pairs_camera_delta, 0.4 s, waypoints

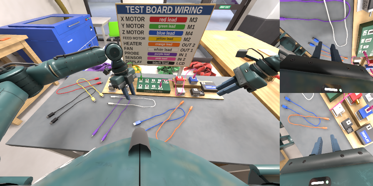R 356 -12 426, -40 50 76, 41 -65 64, 28. L -46 11 475, 26 80 54, 60 -57 56, 29. Base. Head 0 47. Camera 468, 0 -68 -73

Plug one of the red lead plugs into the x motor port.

R: position x=+0 y=+0 z=+0 | L: position x=+0 y=+0 z=+1 rotation rx=+0.0 ry=+0.0 rz=+0.0 | base forward=+7 left=+48 turn_left=-0.3 | head pan=+0.1 tilt=+0.0
